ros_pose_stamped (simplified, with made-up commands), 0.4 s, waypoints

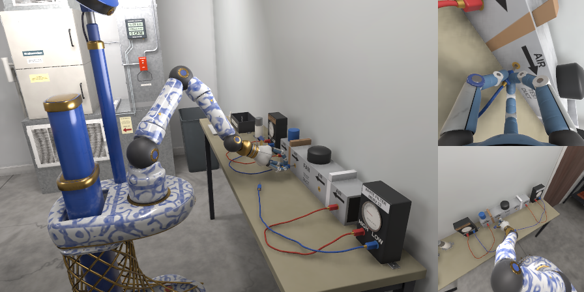R 619 68 55, 87 2 -49, 26 -86 44, 6, tips 0 -14 146, 4 2 142, -12 7 146. Base. Camera 165 -1058 610, 15 92 -36, 98 -18 -5
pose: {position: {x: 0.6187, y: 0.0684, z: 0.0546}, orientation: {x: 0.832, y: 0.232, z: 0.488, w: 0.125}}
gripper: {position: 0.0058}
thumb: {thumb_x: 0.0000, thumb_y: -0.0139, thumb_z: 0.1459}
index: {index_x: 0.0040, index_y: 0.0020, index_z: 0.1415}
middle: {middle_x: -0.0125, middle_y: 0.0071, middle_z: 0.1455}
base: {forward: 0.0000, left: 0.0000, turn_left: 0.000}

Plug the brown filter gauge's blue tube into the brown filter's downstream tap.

pose: {position: {x: 0.6281, y: 0.0685, z: 0.0548}, orientation: {x: 0.832, y: 0.232, z: 0.488, w: 0.125}}
gripper: {position: 0.0173}
thumb: {thumb_x: -0.0020, thumb_y: 0.0147, thumb_z: 0.1264}
index: {index_x: -0.0090, index_y: -0.0060, index_z: 0.1315}
middle: {middle_x: 0.0166, middle_y: -0.0179, middle_z: 0.1165}
base: {forward: 0.0001, left: 0.0000, turn_left: 0.000}
